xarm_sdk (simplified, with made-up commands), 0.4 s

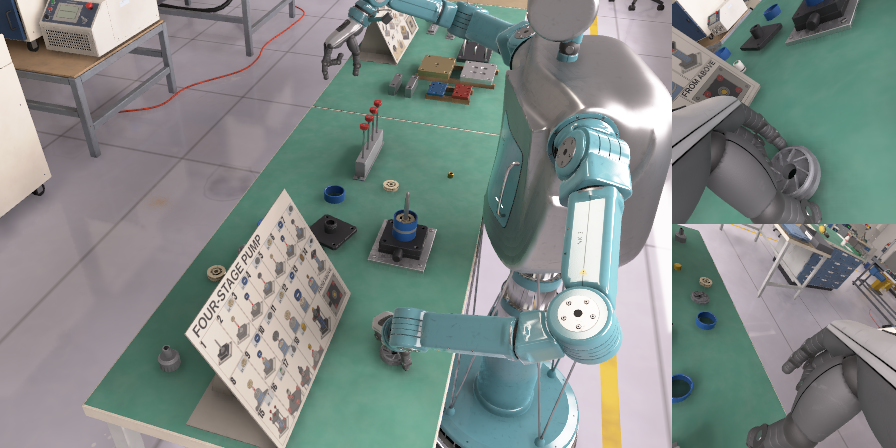R 508 -384 1107, -4 13 -99, 94 35 0, 45, tips 15 6 124, 15 87 126, 6 43 74. L 369 316 816, -15 -9 -98, -52 85 0, 44, tips 16 -6 124, 15 -87 126, 6 -43 74. Base. Camera 457 1137 1783, 3 -79 -62, -100 -4 0
right.set_servo_cartesian([508.0, -383.9, 1107.0, 179.7, -8.1, 110.4])
right.set_gripper_position(395)
right.move_thumb(15.3, 5.9, 124.4)
right.move_index(14.6, 87.4, 125.6)
right.move_middle(6.0, 43.4, 74.1)
left.set_servo_cartesian([368.6, 316.3, 815.6, 179.7, -10.0, -148.4])
left.set_gripper_position(392)
left.move_thumb(15.6, -6.1, 124.3)
left.move_index(15.4, -87.4, 125.5)
left.move_middle(6.3, -43.3, 74.0)
base.move(0.0, 0.0, 0.0)

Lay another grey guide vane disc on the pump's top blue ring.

right.set_servo_cartesian([508.1, -383.6, 1106.7, 179.7, -8.1, 110.4])
right.set_gripper_position(394)
right.move_thumb(15.2, 6.0, 124.4)
right.move_index(14.6, 87.6, 125.6)
right.move_middle(6.1, 43.3, 73.9)
left.set_servo_cartesian([368.7, 316.4, 815.8, 179.7, -9.9, -148.4])
left.set_gripper_position(180)
left.move_thumb(15.5, -15.6, 124.3)
left.move_index(15.4, -76.3, 125.6)
left.move_middle(6.4, -43.4, 74.0)
base.move(-0.2, -0.2, 0.0)
